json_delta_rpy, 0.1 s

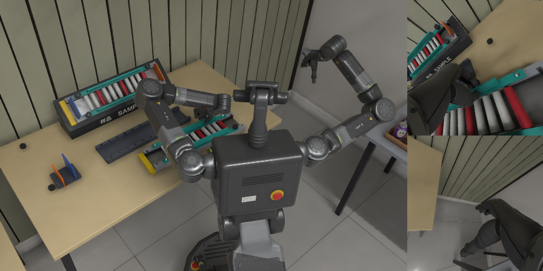R 473 -368 267, 0 0 -100, 100 0 0, 96, tips 15 -12 123, 21 106 124, 4 106 125, -13 107 122, -28 104 102. L 459 89 59, 6 4 -100, -88 -48 -7, 0, tips 13 -39 124, 24 -52 125, 5 -54 125, -10 -41 57, -22 -41 52. Base. Camera -791 372 1260, 69 -15 -71, -19 -98 3

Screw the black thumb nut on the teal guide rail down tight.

{"left": {"position": {"x": 0.6, "y": -0.9, "z": 0.0}, "thumb": {"thumb_x": -2.0, "thumb_y": 12.2, "thumb_z": 4.1}, "index": {"index_x": 1.4, "index_y": -5.9, "index_z": 2.0}, "middle": {"middle_x": 0.0, "middle_y": -6.0, "middle_z": 3.0}, "ring": {"ring_x": -0.4, "ring_y": 1.4, "ring_z": 1.4}, "little": {"little_x": -0.3, "little_y": 1.2, "little_z": 1.3}}}
